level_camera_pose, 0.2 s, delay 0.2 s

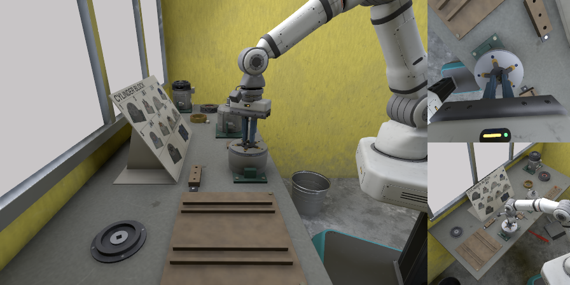R 105 264 637, 0 100 0, -86 0 51, 12. Base. Camera 369, 0 40 92, 100 1 0
R526566409500600500414500551012 B500500500

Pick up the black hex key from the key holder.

R527564409500600500414501551026
